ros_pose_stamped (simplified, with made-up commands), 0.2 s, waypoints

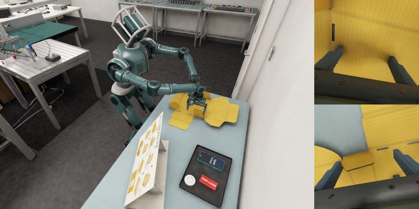R 612 -104 66, 1 0 -100, -100 -2 -1, 110. L 536 59 15, 1 0 -100, 0 -100 0, 97. Base. Camera 780 -1046 926, -35 67 -66, 89 45 -1
right_pose: {position: {x: 0.6118, y: -0.1043, z: 0.0661}, orientation: {x: -0.714, y: 0.701, z: -0.003, w: 0.006}}
right_gripper: {position: 0.1100}
left_pose: {position: {x: 0.5359, y: 0.0590, z: 0.0150}, orientation: {x: 1.000, y: 0.001, z: 0.004, w: 0.000}}
left_gripper: {position: 0.0974}
base: {forward: 0.0000, left: 0.0000, turn_left: 0.000}

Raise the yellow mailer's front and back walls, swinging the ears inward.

right_pose: {position: {x: 0.5886, y: -0.1048, z: 0.0861}, orientation: {x: -0.713, y: 0.700, z: 0.027, w: -0.027}}
left_pose: {position: {x: 0.5343, y: 0.0604, z: -0.0002}, orientation: {x: 1.000, y: 0.002, z: 0.001, w: -0.005}}
left_gripper: {position: 0.0979}
base: {forward: -0.0002, left: -0.0001, turn_left: 0.000}
